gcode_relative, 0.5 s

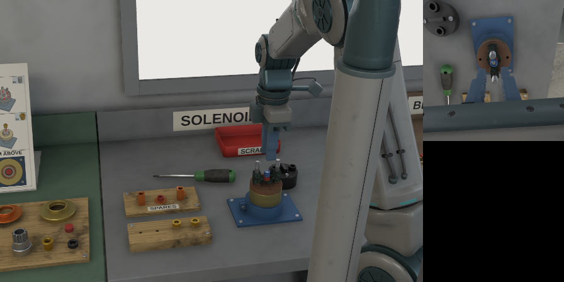R 487 122 156, 0 0 -100, -99 -15 0, 22. Base. Camera -546 326 730, 88 -7 -47, -6 -100 3

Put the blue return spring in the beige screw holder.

G91 G1 X-0.7 Y0.3 Z-13.8 A0.0 B0.0 C-0.4 S22.1
